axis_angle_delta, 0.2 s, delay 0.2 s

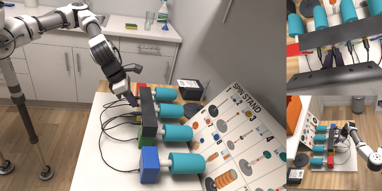R 712 45 137, 52 9 -85, 18 -98 0, 11. Camera 756 -500 553, -2 82 -57, 99 11 13

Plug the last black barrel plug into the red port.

position: 1.1 0.2 0.1; rotation: 0.13 -0.99 -0.03 0.6; gripper: 0.0
